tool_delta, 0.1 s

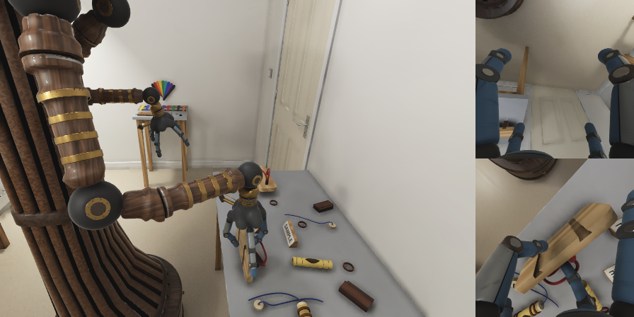R 69 675 675, 3 100 1, 99 -3 15, 41, tips 0 -30 179, 144 0 160, 0 31 179, -146 0 157. L -342 568 1289, 19 94 29, -94 8 34, 195, tips 0 110 179, 110 0 179, 0 -110 179, -110 0 179. Base. Camera 757, 3 45 89, 100 -6 0

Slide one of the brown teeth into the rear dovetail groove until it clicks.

R500499493500500500499t500500500i503500497m500500500r500500500 L500500500m500500500 B500500500
